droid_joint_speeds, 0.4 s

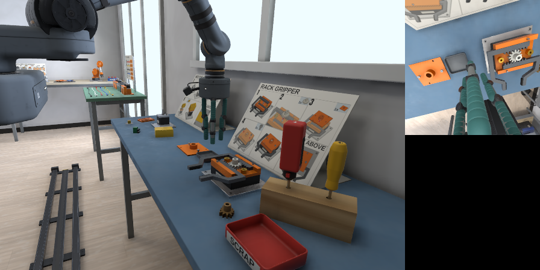R joints 0 -17 55 88 -11 42 -23, 625 119 949, 1 0 -100, 47 -88 0, 43. Torso joints 898. Base. Camera 229 -595 1199, 43 86 -29, 90 -44 2

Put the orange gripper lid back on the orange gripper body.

[-0.31, -0.05, 0.26, -0.48, -0.06, 0.26, -0.07, 0.66, 0.000, 0.000, 0.000, 0.000]
